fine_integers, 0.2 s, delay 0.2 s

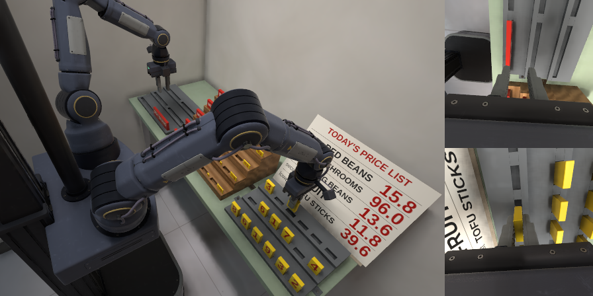R 539 -378 64, 0 0 -100, -100 -1 0, 11. L 409 329 156, 0 0 -100, 100 1 0, 27. Base. Camera 26 -630 737, 45 59 -67, 83 -55 8
53924,-37846,6444,-22357,22057,-86,1122,40896,32901,15604,22073,22331,-29,2738,0,0,0

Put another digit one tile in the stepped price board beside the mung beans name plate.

52869,-30302,10711,-22378,22047,-61,22,40895,32930,15594,22068,22319,-31,2738,6,-8,-1
